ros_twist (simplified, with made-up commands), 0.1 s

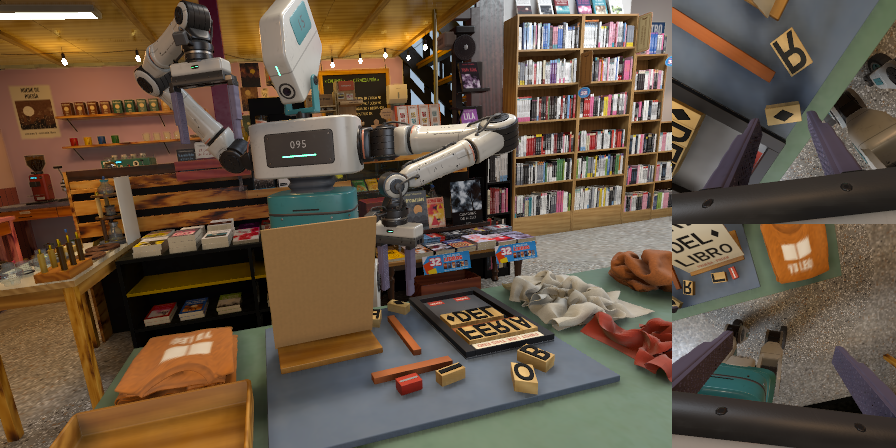R 338 -156 483, 0 0 -100, 0 -100 0, 128. L 286 265 77, 0 0 -100, -46 -89 0, 59. Base. Camera 1126 297 423, -96 -20 -20, -19 98 -8

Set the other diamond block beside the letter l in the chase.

right_twist: {linear: {x: 0.000, y: 0.000, z: 0.000}, angular: {x: 0.00, y: 0.00, z: 0.00}}
right_gripper: {position: 0.128}
left_twist: {linear: {x: 0.001, y: 0.000, z: -0.065}, angular: {x: 0.00, y: 0.00, z: 0.00}}
left_gripper: {position: 0.059}
cmd_vel: {linear: {x: 0.000, y: 0.000}, angular: {z: 0.00}}
